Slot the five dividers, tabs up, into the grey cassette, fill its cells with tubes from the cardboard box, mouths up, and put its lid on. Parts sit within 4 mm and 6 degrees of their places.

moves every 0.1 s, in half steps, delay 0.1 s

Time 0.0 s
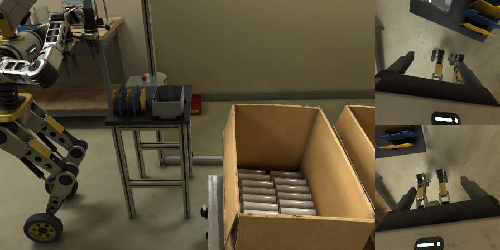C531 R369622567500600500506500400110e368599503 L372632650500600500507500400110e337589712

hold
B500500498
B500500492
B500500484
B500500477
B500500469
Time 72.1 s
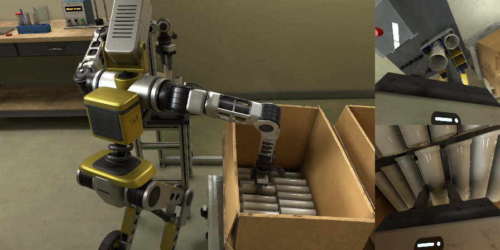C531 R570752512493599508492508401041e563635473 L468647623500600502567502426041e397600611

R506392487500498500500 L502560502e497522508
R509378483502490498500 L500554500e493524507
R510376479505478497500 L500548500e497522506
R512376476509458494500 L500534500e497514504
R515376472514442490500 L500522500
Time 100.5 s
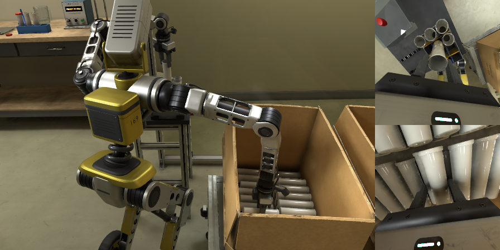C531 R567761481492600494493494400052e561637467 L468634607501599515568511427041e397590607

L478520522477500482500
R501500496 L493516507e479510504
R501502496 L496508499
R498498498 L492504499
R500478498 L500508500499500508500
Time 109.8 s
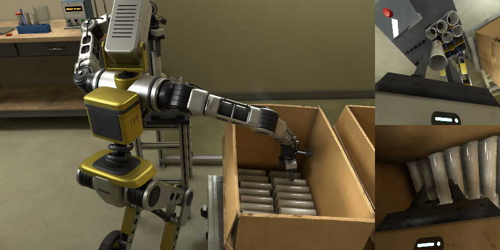C531 R611745524520597510492512401053e562643480 L456622612500600500567500426041e387587606

R497536506 L496550477523500496500
R497538506 L495560481519500495500
R499530506 L495560491509500497500
R499526508 L498544498
R497528506 L500524498
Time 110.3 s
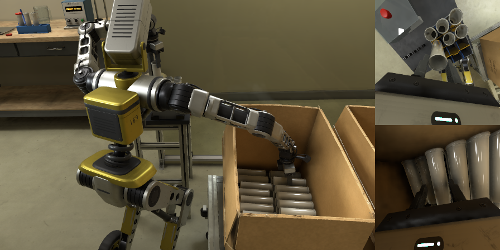C531 R610753526520597510492512401053e561649484 L455636609502599513568508427041e383591607

R497522504 L499508494
R499518504 L499504492
L500502502494500501500
R500502500500500500475 L501504514486502501500
R501500496 L507504519480500500500
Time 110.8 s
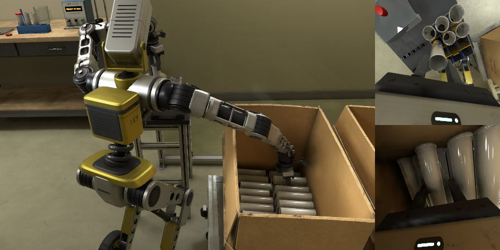C531 R610758526520597510492512401043e559654488 L455638609502600508567505426041e383593608

L511504516482500501500e511506504
R500500498 L509514508
R500496498 L504524501496500499500
R499476496 L500540502
R499450494e518452469 L497552504498500498500
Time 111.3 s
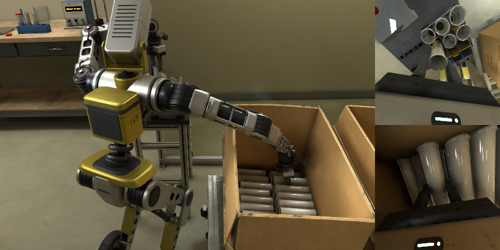C531 R610756526520597510492512401041e560652486 L456644612501600500567499426041e384596610

R495420491e521428453 L498560502
R490396488500498500500 L498562502
R485382481502492500500 L498556502
R482378476505482497500 L500546500
R482380466507464493500 L500532500
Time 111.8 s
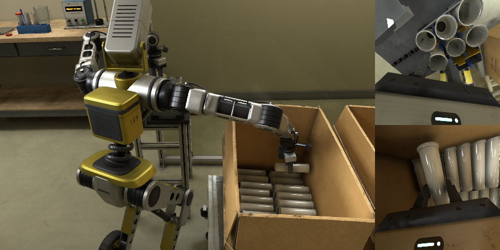C531 R607727521521597513499514401041e562631467 L456659612502600499567498426041e383604612

R481384458510446490500 L500520500
R482386454514438488500 L500510500
R482386452514436488500 L500502500500500500515
R482384452515434486500e433464417 L500502500500500500506
R478384453515432486500 L500498500
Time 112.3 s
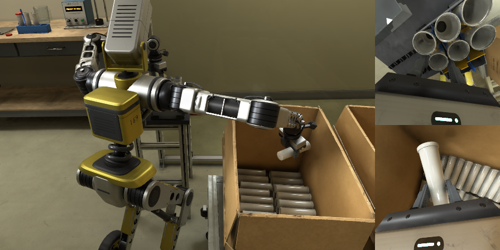C531 R602695508519591536553521418041e547615440 L456662612502600499567498426056e383605612

R468384462515430486500 L500476500
R456384476515426484500 L504454499500500498492
R437388499517426485500 L521436483493502495500e512470492
R421398521517426485500 L543430465485504491504
R410414539515430484500 L571446443476504484500
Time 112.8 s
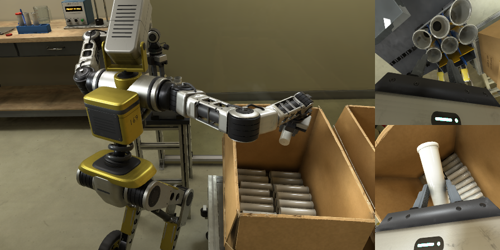C531 R589667504502584554592519466041e534615429 L459651610505600496567494426050e384601611

R403428556515436486500 L592468425469506478500
R401440568514442490500 L600478418466506476500e560516505
R400450572512446490500 L602478418466506476503e563516501
R400454572512448490500 L602478418466508476500e565522499
R407456569512452490500 L602478418466508474500e565530497
